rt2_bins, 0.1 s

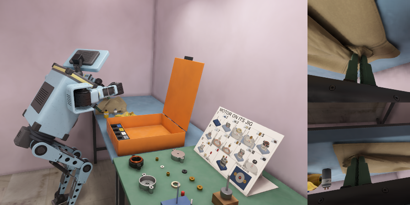R 345 70 27, 70 -4 -71, 5 100 0, 3. L 602 380 32, 56 2 -83, -3 100 0, 7. Base. Camera -454 -1606 642, 62 73 -28, 77 -64 5

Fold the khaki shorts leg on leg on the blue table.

0 127 129 129 129 129 128 224 128 128 128 128 128 129 228 128 128 128
